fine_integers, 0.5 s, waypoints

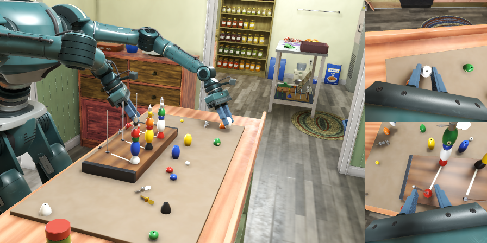R 387 109 94, 54 20 -82, 34 -94 0, 43. L 687 324 59, 54 -20 -82, -36 -93 -1, 25. Base. Camera 873 -1000 508, -26 91 -33, 95 29 6
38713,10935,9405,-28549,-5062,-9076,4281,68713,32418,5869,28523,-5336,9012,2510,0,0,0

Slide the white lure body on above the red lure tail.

37982,7673,20431,-28774,-4360,-9164,4281,59945,26747,12433,27393,-7868,8623,0,-19,-16,0
